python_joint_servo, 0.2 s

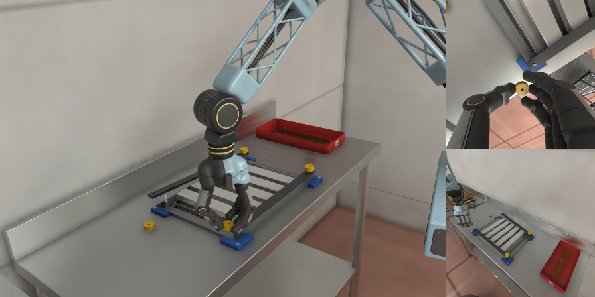R joints 13 40 48 114 -42 47 -162, 599 236 94, -2 -2 -100, -76 -65 3, 22, tips 0 -21 175, 30 12 176, 0 25 180, -30 13 176. Torso joints 468. Camera 169 1003 665, 45 -80 -40, -88 -47 -5
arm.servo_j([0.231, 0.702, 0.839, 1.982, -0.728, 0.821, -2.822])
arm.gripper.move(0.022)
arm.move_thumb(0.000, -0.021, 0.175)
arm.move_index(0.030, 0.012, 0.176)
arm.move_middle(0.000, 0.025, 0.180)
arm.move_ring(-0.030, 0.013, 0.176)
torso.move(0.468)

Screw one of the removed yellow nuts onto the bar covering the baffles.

arm.servo_j([0.260, 0.680, 0.856, 2.034, -0.731, 0.810, -2.854])
arm.gripper.move(0.007)
arm.move_thumb(0.000, -0.011, 0.171)
arm.move_index(0.030, 0.011, 0.176)
arm.move_middle(0.000, 0.007, 0.174)
arm.move_ring(-0.030, 0.012, 0.176)
